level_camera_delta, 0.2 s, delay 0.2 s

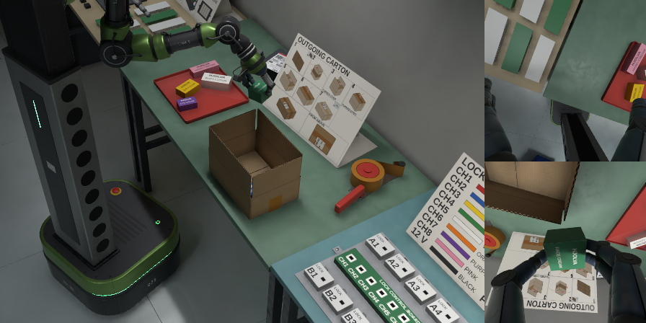R 72 1249 1651, 21 96 18, -77 5 64, 49, tips 0 -32 145, 12 34 146, -12 34 147. L -418 1315 2224, 24 97 7, 75 -14 -65, 126, tips 0 103 127, 12 -102 129, -12 -103 129. Base. Camera 1513, 1 69 72, 100 -1 0

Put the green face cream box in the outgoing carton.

R538505370499526501485t500519495i500484496m500483496 L500500500500500500500t500500500i500500500m500500500 B500500500
